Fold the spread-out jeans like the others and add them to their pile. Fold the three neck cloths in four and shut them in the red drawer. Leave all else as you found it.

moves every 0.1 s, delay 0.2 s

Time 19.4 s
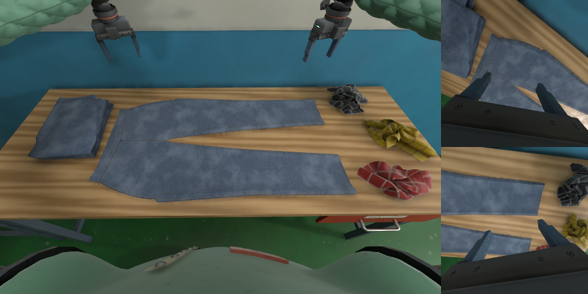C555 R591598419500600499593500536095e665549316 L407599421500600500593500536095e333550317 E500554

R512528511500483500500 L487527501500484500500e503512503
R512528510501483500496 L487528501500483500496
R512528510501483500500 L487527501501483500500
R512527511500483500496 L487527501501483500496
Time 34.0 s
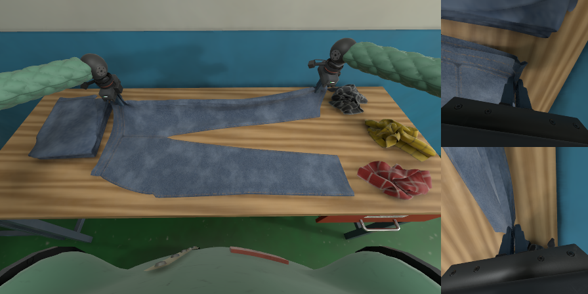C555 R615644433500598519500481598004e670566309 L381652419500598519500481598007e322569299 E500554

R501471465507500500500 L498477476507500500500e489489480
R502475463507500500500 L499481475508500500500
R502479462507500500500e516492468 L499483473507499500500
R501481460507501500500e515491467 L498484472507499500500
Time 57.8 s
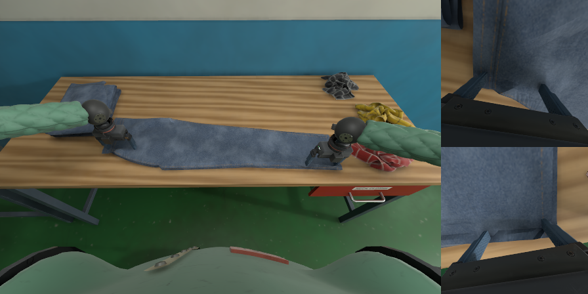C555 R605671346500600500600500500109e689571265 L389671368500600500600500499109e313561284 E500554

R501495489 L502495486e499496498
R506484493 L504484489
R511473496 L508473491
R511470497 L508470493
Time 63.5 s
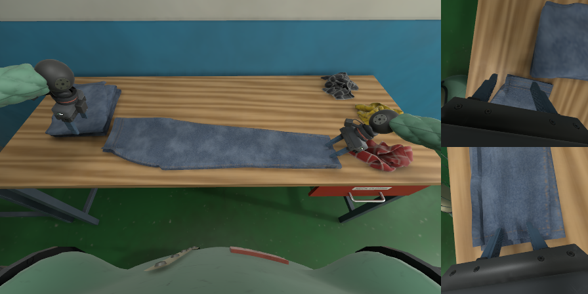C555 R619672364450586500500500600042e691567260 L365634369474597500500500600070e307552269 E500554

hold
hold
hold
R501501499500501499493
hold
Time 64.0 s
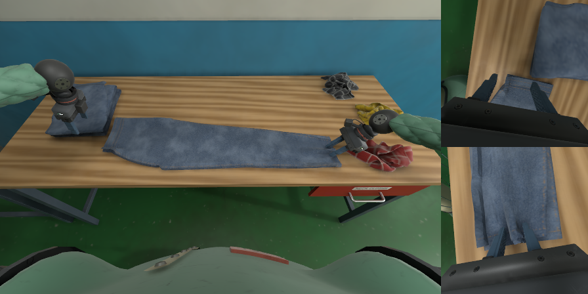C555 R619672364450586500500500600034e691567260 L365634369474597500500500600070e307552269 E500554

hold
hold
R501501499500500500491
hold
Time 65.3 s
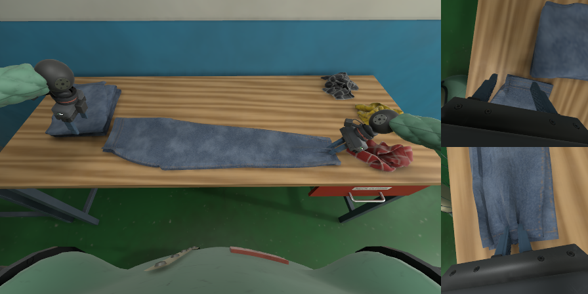C555 R619671364450587500500500600012e691567260 L365634369474597500500500600070e307552269 E500554

R501502499500500499494
R501501498500500499495
hold
R501502499
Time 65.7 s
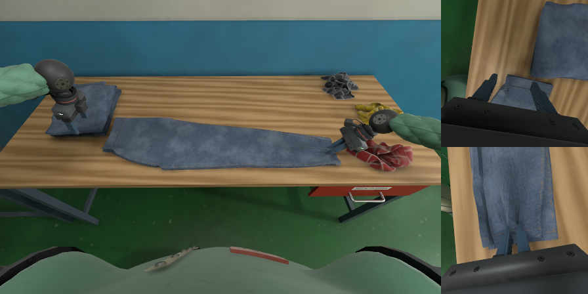C555 R619671364450587500500500600011e691567260 L365634369474597500500500600070e307552269 E500554

hold
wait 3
R500491499500501498500
R499479499500501495500
R497466499501500493500
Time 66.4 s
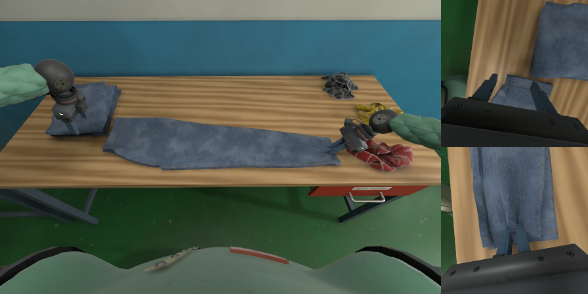C555 R619671364450587500500500600011e691567260 L365634369474597500500500600070e307552269 E500554

R493455498500500491500
R489452498500500490500
R485454499500500490500
R481457499499500491500
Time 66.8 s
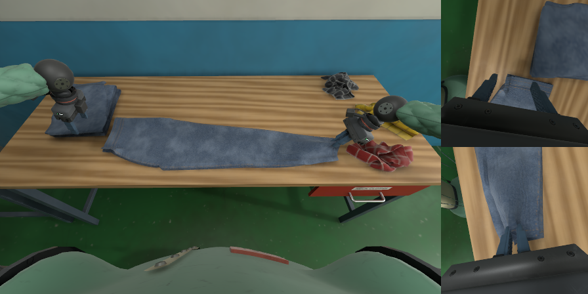C555 R616656364461592500501500600010e692563257 L365633369474597500500500600070e307552268 E500554

R478456500500500491500
R475459500500500491500
R472461499500500491500e493501528 L500499499
R469464499500499491500e491501534 L500499499
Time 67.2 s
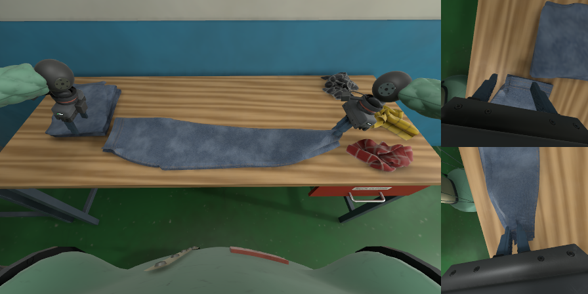C555 R608637364474597501501500600010e692561259 L365634369474597500500500600070e307552268 E500554

R467465499500500491500e489502538
R464468499499500491500 Le502497508
R462471499499500492500
R461474500500500492500
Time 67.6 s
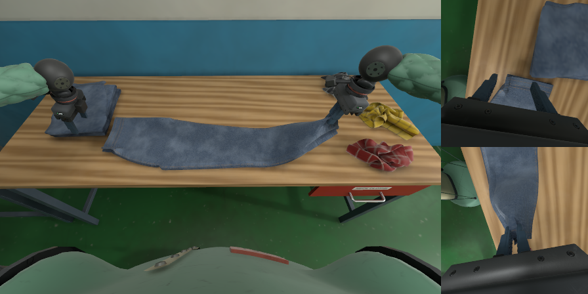C555 R594621364488599500501500600010e689560271 L365633369474597500500500600070e307552268 E500554

R459476499500500492500
R457478498500500491500
R456481498500499491500
R456484499500500492500
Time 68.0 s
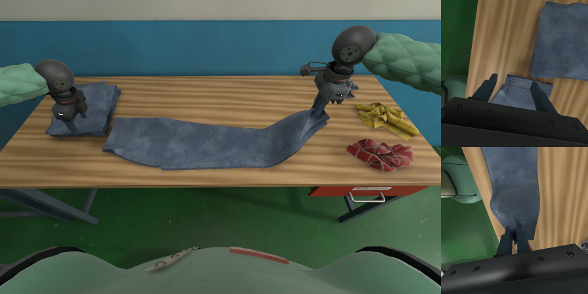C555 R576611364501600500501500600010e682561290 L365634369474597500500500600070e307551268 E500554

R455486499500500492500e461498557
R455491499500500492500e459489555
R454494499500500492500e456473554
R454496499500500492500e452458553
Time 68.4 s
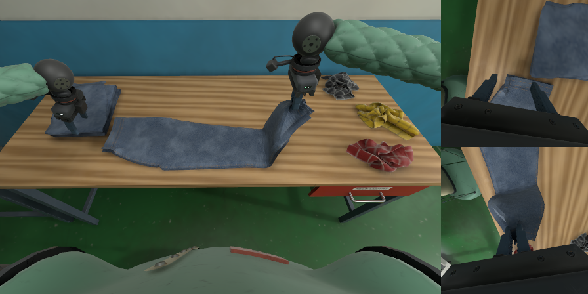C555 R559605364513599500500500600010e668561314 L365634369474597500500500600070e308551268 E500554

R455498498500500492500e448450548
R455500498500500492500e443457545
R455502499500500492500e437461542
R455506499500500492500e437470538
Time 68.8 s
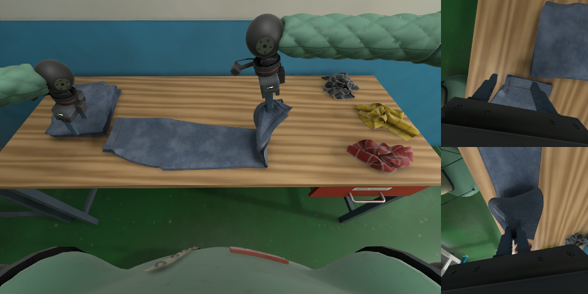C555 R536605364528596500500500600010e648545336 L365634368474597500500500600070e308551268 E500554

R455509499500500492500e431472535
R458513499500500492500e433483530
R458514499500499492500e431484526
R460518498500499492500e430487522
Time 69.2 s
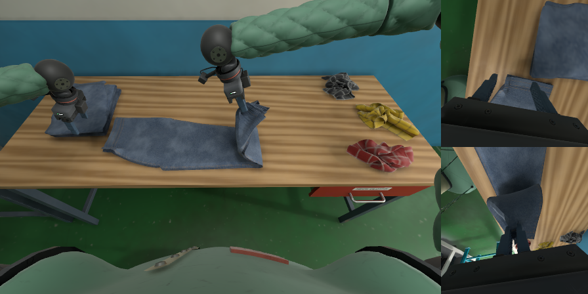C555 R517609364540592500501500600010e621530352 L366634368475597500500500600070e308551268 E500554

R460519499500500492500e430498520
R463524498500500492500e435511517
R464527498500500492500e428501512
R467530499501500491500e429504509
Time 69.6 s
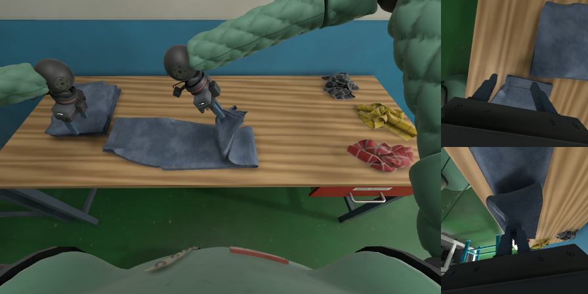C555 R499617364552585499500501600010e592524362 L366634368475597500500500600070e309551268 E500554

R469531499501500491500e435519507
R472535498500500491500
R476535500500500492500
R479538499500499491500
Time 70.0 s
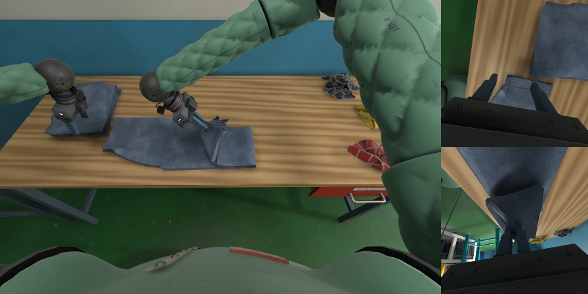C555 R484632364564577499501500600010e563526366 L366634368475597500500500600070e309551268 E500554

R483538499501499491500
R487533498501500493500e460532497
R492524499500500495500e470523496 Le502502505
R497512499
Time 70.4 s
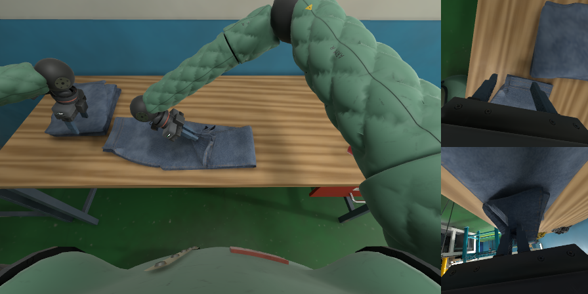C555 R475649364574568500500500600010e544541366 L367634368474597500500500600070e309551268 E500554

hold
hold
hold
hold
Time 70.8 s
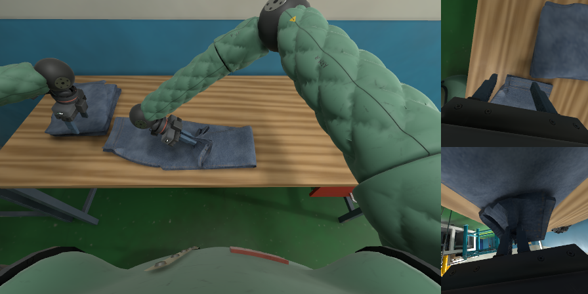C555 R474653364576565500500500600010e537546365 L367633368475597500500500600070e310551268 E500554

hold
hold
hold
hold
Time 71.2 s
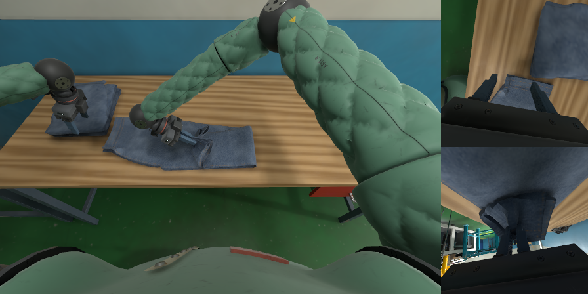C555 R474654364576565499500501600010e537546366 L367634368475597500500500600070e309551268 E500554

hold
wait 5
R502497499
R506491499501500501500
R512482499501500503500
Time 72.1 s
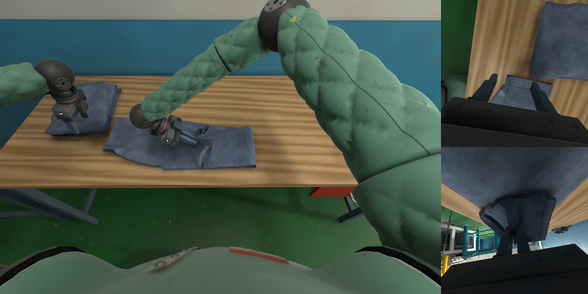C555 R474654364576565499500501600010e537546366 L367634368475597500500500600070e309551268 E500554

R521472499500500506500
R527465499500500507500
R529463499500500508500e542474501
R528462498499501508500e541472498
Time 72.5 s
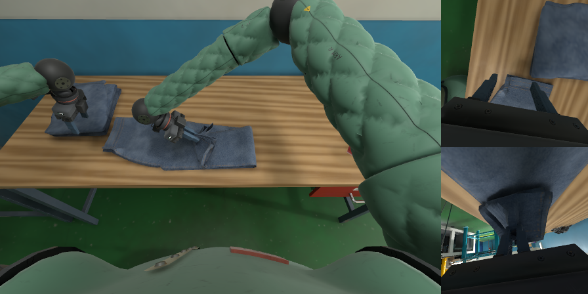C555 R479647364572569500500500600010e546540366 L367634368475597500500500600070e310551268 E500554

R529463499499501508500e544475496
R530464499500500508500
R531464499500500509500
R531465499500500509500
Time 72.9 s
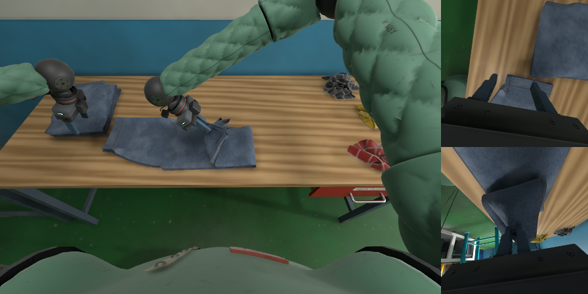C555 R491631363563578500500500600010e566526366 L366634368474597500500500600070e309551268 E500554

R532465499500500509500
R532465499500501509500e551484484
R532466499500501510500e550486481
R532465499500500510500e553488478
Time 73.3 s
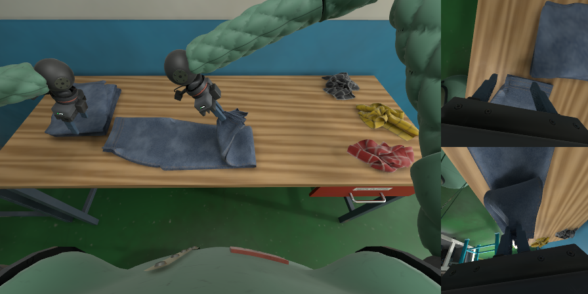C555 R502618363553585500500500600010e591517360 L366634368475597500500500600070e309551267 E500554

R534464499500500510500e555491475
R535461499500500511500e558492470
R535462499499500512500e557498468
R534468499499500512500e551503468
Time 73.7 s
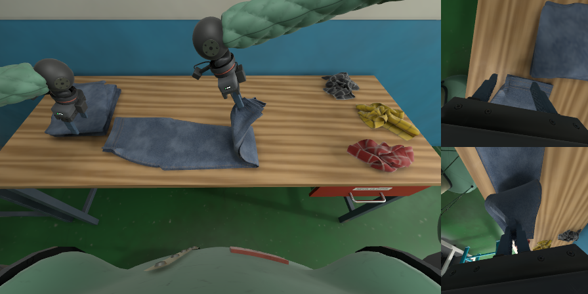C555 R518601363538593500500499600010e616510349 L366634368475597500500500600070e308551267 E500554

R534477500500500510500e548506469
R532488499500500508500e539511473
R530497499500500506500e532513477
R528505499500500504500e526513481
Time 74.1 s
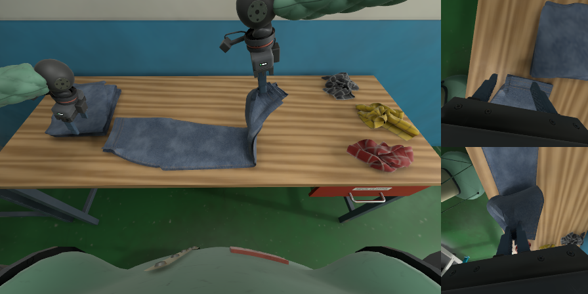C555 R532589364521598500500500600010e641510334 L366634368474597500500500600070e308552268 E500554

R523509499
R515509499
R503508499500500498500
R490508499500500495500
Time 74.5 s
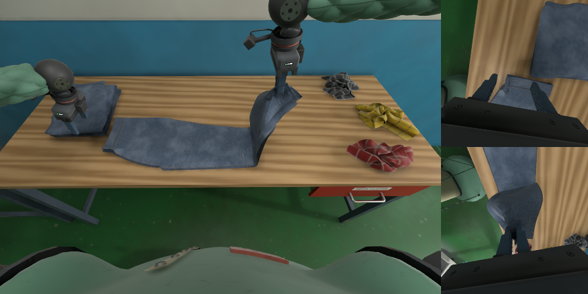C555 R544590364515599500500500600010e654515324 L365634369475597500500500600070e308552268 E500554

R479513499500500492500
R472518499500500490500
R469522499500500488500e445497542
R469524498501500488500e440500541
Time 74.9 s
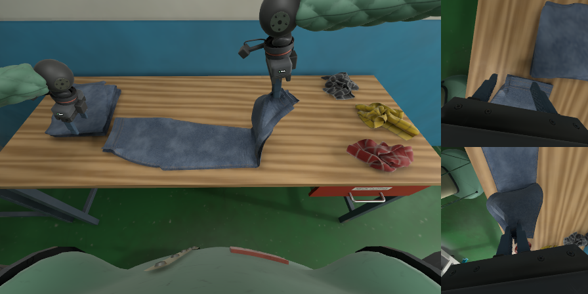C555 R542594364520598500500500600010e647515330 L365634369474597500500500600070e307552268 E500554

R470526498501500488500e441504538
R471528498500500488500e437508536
R470529499500500487500
R469530499500500487500
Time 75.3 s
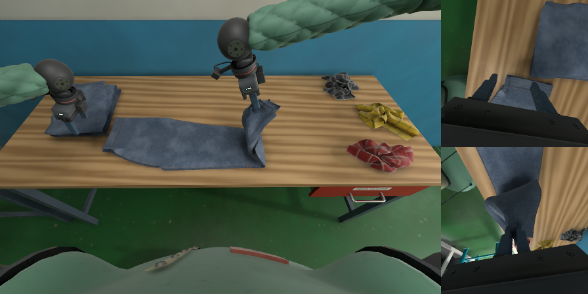C555 R527606364539592500500500600010e624514347 L366634368475597500500500600070e308552267 E500554

R469531499500500488500
R470531499501500488500
R470529499501500489500
R469530498500500491500e438526515
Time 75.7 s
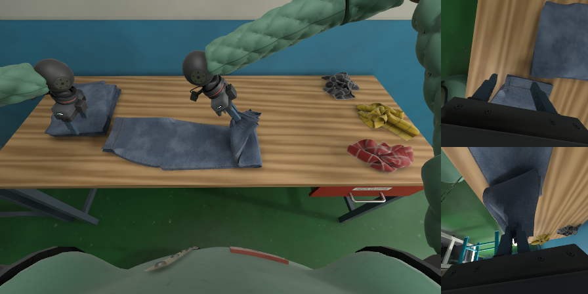C555 R513620364557582499500501600010e596520360 L366634368475597500500500600070e308551267 E500554

R469531498500499492500e441527511
R469532499501499492500e443530508
R469532499501500493500e445533505
R469531499500500493500e446532502
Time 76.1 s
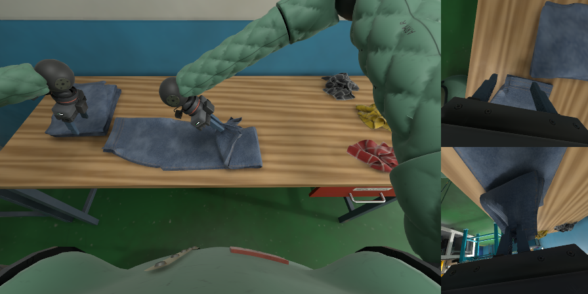C555 R499634364569573499500500600010e571530366 L366634368474597500500500600070e309552267 E500554

R472529499500500493500
R473527499500500494500
R474526499500500495500
R476523499501499496500
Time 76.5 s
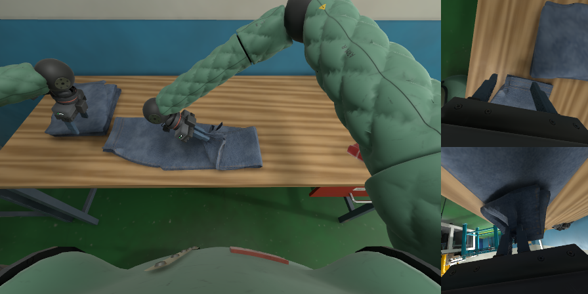C555 R486648364577564499501500600010e549542367 L367634368475597500500500600070e309551267 E500554

R478521499501499496500
R479521498500500497500e463524491
R483516499500500498500e471520492
R489509499
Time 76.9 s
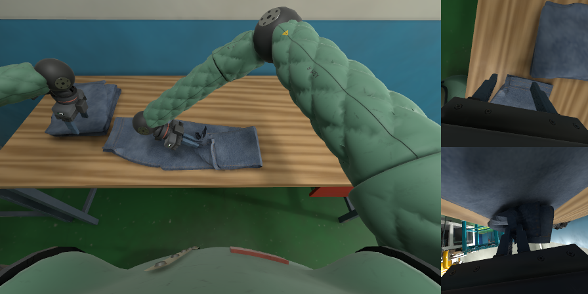C555 R475660364581558500500500600010e534554365 L367634368474597500500500600070e309551268 E500554

R495505499
R500500499500500500500
hold
R501498499
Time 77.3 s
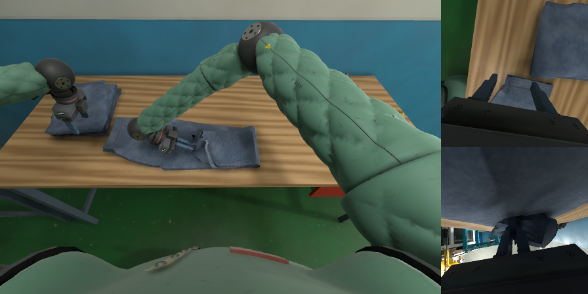C555 R470665364583556500500500600010e527559363 L367634368475597500500500600070e310551268 E500554

hold
hold
hold
hold
hold
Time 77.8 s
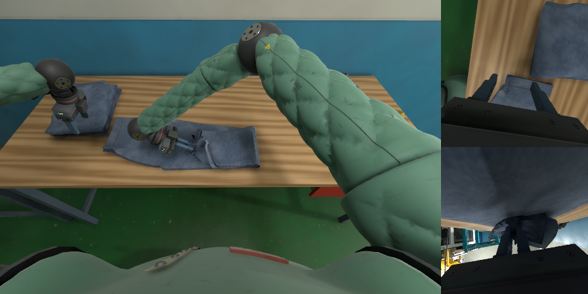C555 R470665364583556500500500600010e526559363 L367634368475597500500500600070e309551268 E500554

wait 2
R501498499500500500507
hold
R500499499500500500513
hold
R499498499501500500515
R499497499
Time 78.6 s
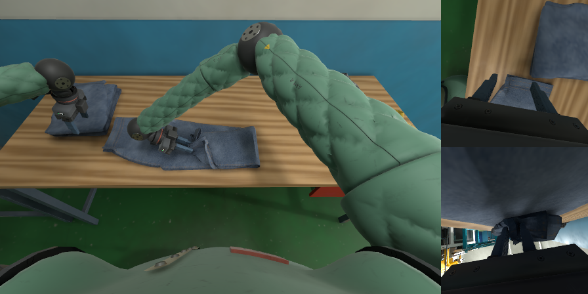C555 R469665364583556500500501600023e526559363 L367634368475597500500500600070e309551268 E500554

R496496498500500501515
R492495499500500503500
R485490499500500505515
R478482499500500507500
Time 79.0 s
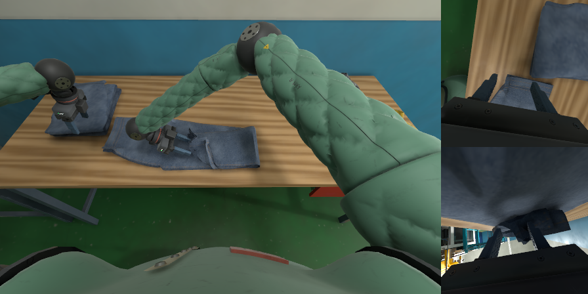C555 R468664364583557500500500600054e526559363 L367634368475597500500500600070e309551268 E500554

R481478499500500510504e498488500
R490479499500500514500
R498480499500500516503
R501481499500500517500
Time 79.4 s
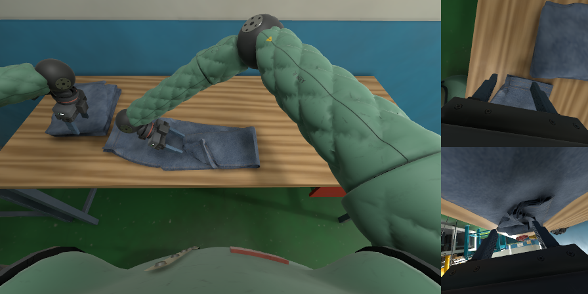C555 R460658364575566500500500600073e526556363 L367634368475597500500500600070e310552268 E500554

R503479500500500517503
R505478499500500517500
R507480498500500515500
R507484499500501511500
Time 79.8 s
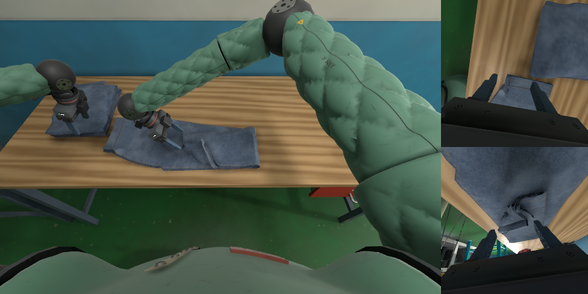C555 R460650364556583500500500600079e540548366 L367634368474597500500500600070e309552268 E500554

R506490499500501507500
R503496499500500503500
R501498499
hold
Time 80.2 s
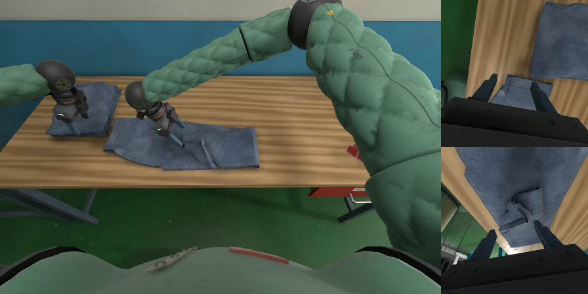C555 R462644364542591500500500600079e554545368 L366634368474597500500500600070e309552268 E500554

hold
R511502504500500504491e510503500
R521506510500500508470e528505501 Le501503506
R531511516500500511500e545513500
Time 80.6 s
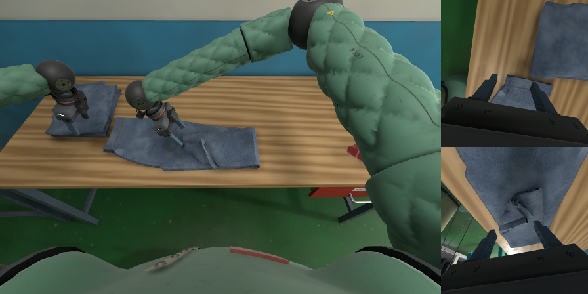C555 R462644364542591500500500600079e555545368 L367634368475597500500500600070e309551268 E500554

R536514520500500515460e556516498
R535520519500500516473e557520495
R531520519500500515475
R527523518500500513500
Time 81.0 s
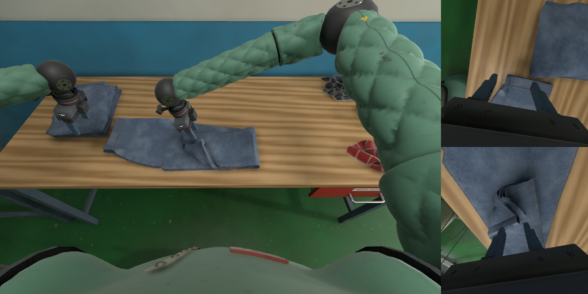C555 R475651372524597500500500600030e575548367 L367635368474597500501500600070e309552268 E500554

R525524518500500511488
R519525513500500509500
R513523508500500508500
R504518500e503515498
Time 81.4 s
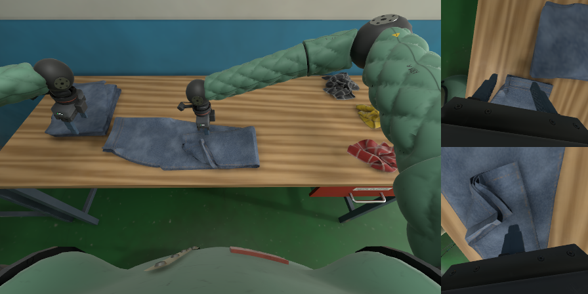C555 R486660380506600500500500600000e597555363 L366634368475597500500500600070e308551267 E500554

R497513493
R491507488
R490502486
R489499484
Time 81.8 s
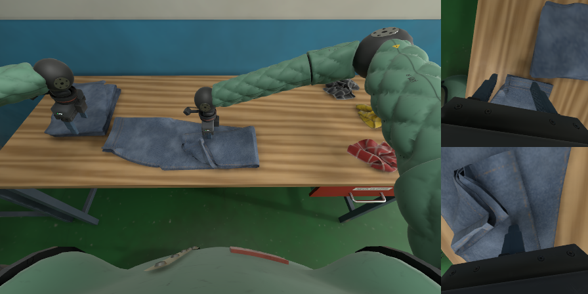C555 R486668379501600500500500600000e601561361 L366633368475597500500500600070e308551267 E500554

R487499482
R485499480500500501500
R484498480
R484498479e480505504
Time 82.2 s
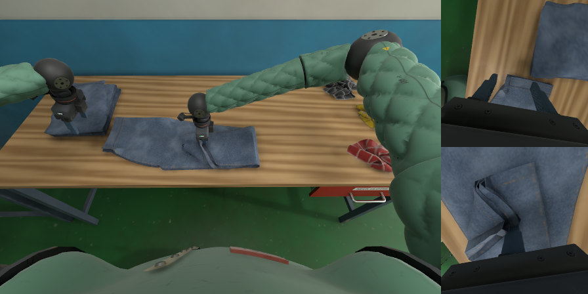C555 R481669372501600500500500600000e597563362 L366633368475597500500500600070e308551267 E500554

R482499478e477503505
R481499478e477507504
R479498476e476507504
R479497477e475506504
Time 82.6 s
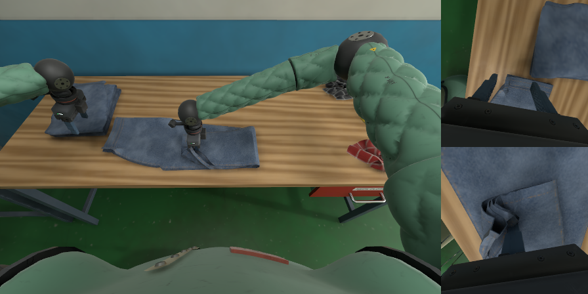C555 R474669365500600500500500600000e590564364 L366634368475597500500500600070e308551267 E500554

R481498478e477507503
R487498481e483506502
R493494484e488503501
R501481488
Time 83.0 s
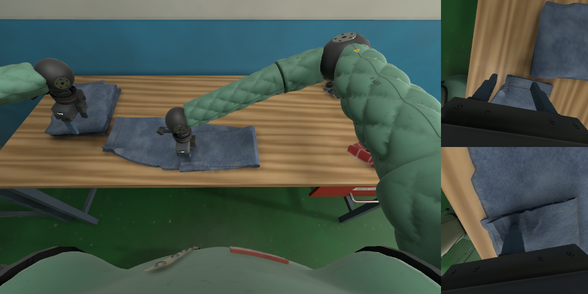C555 R464668354500600500500500600000e582566365 L366634368475597500500500600070e309552267 E500554

R507467490
R510466494
R509471496
R505483497
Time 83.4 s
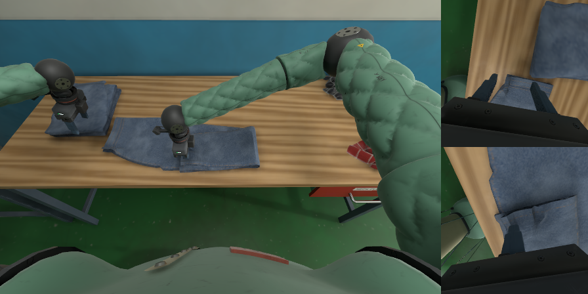C555 R465659349500600500500500600000e582563365 L366634368475597500500500600070e309551268 E500554

R502495499
hold
hold
R510494502501502500510 L504496499500502500500
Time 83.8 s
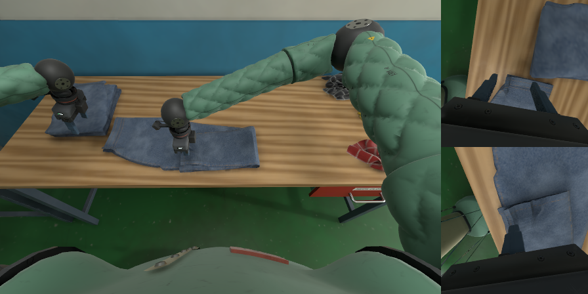C555 R466654349500600500500500600000e585559366 L366634368475597500500500600070e309551268 E500554

R521488506501504500500 L508495499499505500500
R532482509500506500500e531488494 L514493500498507501500
R541478513500507500507e538483491 L519493501498509501500
R544478514500507500500 L522493501497510500500
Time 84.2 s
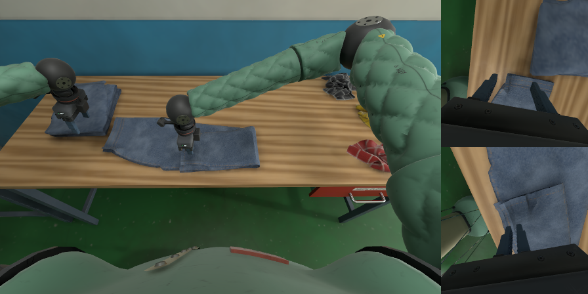C555 R473651351500600500504500600010e590557365 L368633368474597500505501600070e309551268 E500554

R545479514500508500507 L523494500497510500500
R544480513500508500500 L525494500497510500500
R544483512500508500506e539488483 L527496500497510500500e508497526
R545485512500508499500 L529497500498510500500e510496527
